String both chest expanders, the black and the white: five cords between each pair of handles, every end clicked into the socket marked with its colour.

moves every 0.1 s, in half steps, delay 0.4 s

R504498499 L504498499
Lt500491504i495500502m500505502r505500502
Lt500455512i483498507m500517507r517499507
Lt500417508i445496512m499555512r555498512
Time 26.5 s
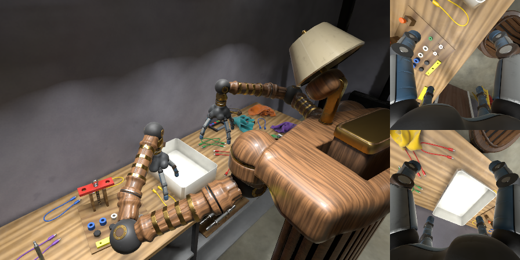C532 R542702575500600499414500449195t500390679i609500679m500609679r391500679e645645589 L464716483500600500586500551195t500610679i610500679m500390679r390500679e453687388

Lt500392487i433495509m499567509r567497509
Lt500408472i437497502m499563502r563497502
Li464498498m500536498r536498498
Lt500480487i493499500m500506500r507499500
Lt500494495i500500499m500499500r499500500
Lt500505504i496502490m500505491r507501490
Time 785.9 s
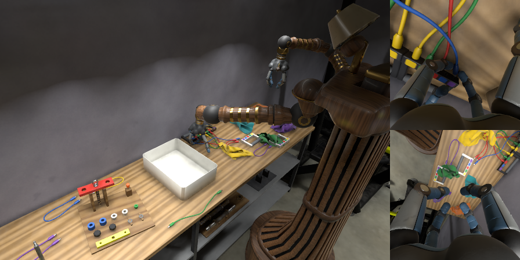C532 R644664673500600500459500591044t500468678i531500679m500531678r468500679e742610705 L516782659493600505560508420163t500648655i518498678m500466632r475500679e533666562

Li492498499
Li492497499
Li491497497
Li495499498
Li500501498
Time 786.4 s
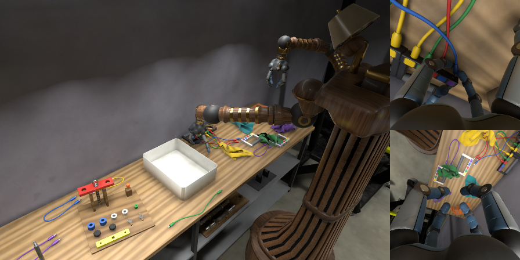C532 R644664673500600500459500591044t500468678i531500679m500531678r468500679e742610705 L517781659493600505560508420163t500648655i520499680m500466632r476500679e533666562

L502498498i507503501
L501500496i508503501r501499500
Li505501501
Li501500501
L502498500i500500501r499501500
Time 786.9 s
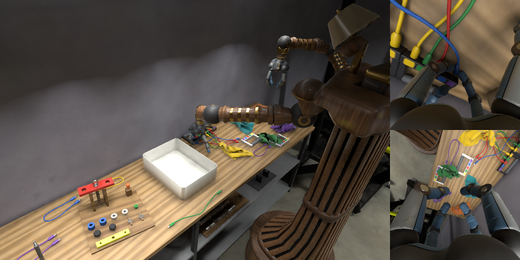C532 R644664673500600500459500591044t500468678i531500679m500531678r468500679e742610705 L516782659493600505560508420163t500648655i512496677m500466632r476500679e533666562

Lr498501501
Li501499501r499501500
L502500498500496498500i501499502
L503498495500488498500i502498502
L503498493497480496500i503498502e504500516
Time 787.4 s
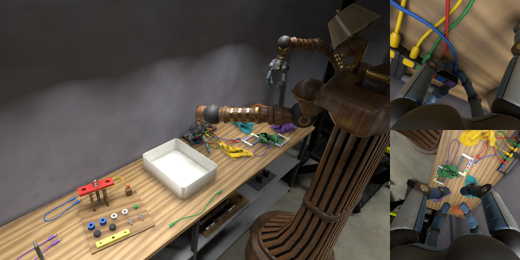C532 R644664673500600500459500591044t500468678i531500679m500531678r468500679e742610705 L516782659493600505560508420163t500648655i517498678m500466632r477500679e533666562

L503500492497474494500i504498501
L501498492497468494500i505500501
L502498490497466494500i505502500
L502498490497468494500i503504499
L503498492497468496500i500506499
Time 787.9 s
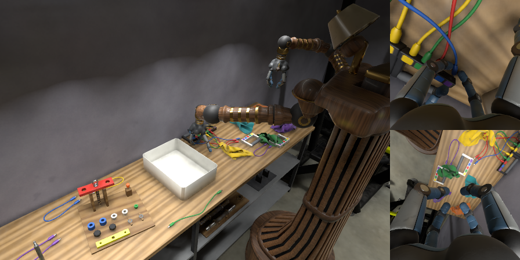C532 R644664673500600500459500591044t500468678i531500679m500531678r468500679e742610705 L517782658495600503569506427163t500648655i517496679m500466632r476500679e533665562

L503498493500466498500i497503499e503502510
L503498495500466498500i497500500
L501498496500468500500i498498500
L503498495500468500500i499498500
L503498495500468500500
